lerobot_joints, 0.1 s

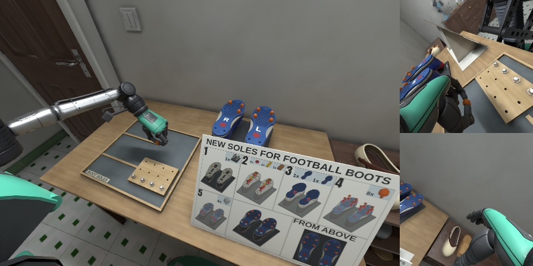R joints -2 128 37 88 117 -77 21, 480 -335 551, 0 0 -100, 100 0 0, 96, tips 15 -12 123, 21 106 124, 4 106 125, -13 107 122, -28 104 102. L joints 66 69 -71 83 118 -78 -92, 449 338 96, -1 1 -100, 13 99 1, 4, tips 18 -33 107, 18 -59 109, 6 -44 65, -10 -42 58, -21 -41 52. Torso joints 259. Base. Head 20 39. Camera 127 29 555, 66 27 -71, 34 -94 -4
{"right_j1.pos": -1.8, "right_j2.pos": 128.1, "right_j3.pos": 36.7, "right_j4.pos": 88.2, "right_j5.pos": 117.2, "right_j6.pos": -77.3, "right_j7.pos": 20.6, "right_grip.pos": 100, "right_thumb_x.pos": 14.9, "right_thumb_y.pos": -12.0, "right_thumb_z.pos": 123.1, "right_index_x.pos": 21.1, "right_index_y.pos": 105.6, "right_index_z.pos": 124.2, "right_middle_x.pos": 4.0, "right_middle_y.pos": 106.3, "right_middle_z.pos": 125.3, "right_ring_x.pos": -12.5, "right_ring_y.pos": 106.7, "right_ring_z.pos": 121.6, "right_little_x.pos": -28.1, "right_little_y.pos": 104.4, "right_little_z.pos": 102.2, "left_j1.pos": 65.9, "left_j2.pos": 68.7, "left_j3.pos": -71.5, "left_j4.pos": 82.7, "left_j5.pos": 118.0, "left_j6.pos": -78.1, "left_j7.pos": -91.7, "left_grip.pos": 4, "left_thumb_x.pos": 17.8, "left_thumb_y.pos": -32.5, "left_thumb_z.pos": 106.7, "left_index_x.pos": 18.2, "left_index_y.pos": -59.2, "left_index_z.pos": 108.5, "left_middle_x.pos": 6.4, "left_middle_y.pos": -44.4, "left_middle_z.pos": 64.5, "left_ring_x.pos": -9.9, "left_ring_y.pos": -42.0, "left_ring_z.pos": 57.5, "left_little_x.pos": -21.2, "left_little_y.pos": -41.2, "left_little_z.pos": 52.2, "t1.pos": 258.8, "forward.pos": 0.0, "left.pos": 0.0, "turn_left.pos": 0.0, "pan.pos": 20.0, "tilt.pos": 39.0}

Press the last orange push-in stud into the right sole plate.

{"right_j1.pos": -1.8, "right_j2.pos": 128.1, "right_j3.pos": 36.7, "right_j4.pos": 88.2, "right_j5.pos": 117.2, "right_j6.pos": -77.3, "right_j7.pos": 20.6, "right_grip.pos": 100, "right_thumb_x.pos": 14.9, "right_thumb_y.pos": -12.0, "right_thumb_z.pos": 123.1, "right_index_x.pos": 21.1, "right_index_y.pos": 105.6, "right_index_z.pos": 124.3, "right_middle_x.pos": 3.9, "right_middle_y.pos": 106.3, "right_middle_z.pos": 125.3, "right_ring_x.pos": -12.6, "right_ring_y.pos": 106.7, "right_ring_z.pos": 121.6, "right_little_x.pos": -28.2, "right_little_y.pos": 104.3, "right_little_z.pos": 102.2, "left_j1.pos": 66.4, "left_j2.pos": 68.5, "left_j3.pos": -70.6, "left_j4.pos": 85.0, "left_j5.pos": 116.8, "left_j6.pos": -72.2, "left_j7.pos": -81.4, "left_grip.pos": 0, "left_thumb_x.pos": 16.8, "left_thumb_y.pos": -35.1, "left_thumb_z.pos": 105.2, "left_index_x.pos": 19.2, "left_index_y.pos": -53.7, "left_index_z.pos": 105.0, "left_middle_x.pos": 6.4, "left_middle_y.pos": -44.5, "left_middle_z.pos": 64.7, "left_ring_x.pos": -10.0, "left_ring_y.pos": -42.5, "left_ring_z.pos": 57.8, "left_little_x.pos": -20.7, "left_little_y.pos": -41.1, "left_little_z.pos": 52.4, "t1.pos": 258.7, "forward.pos": 0.1, "left.pos": -0.1, "turn_left.pos": 0.0, "pan.pos": 20.0, "tilt.pos": 39.0}
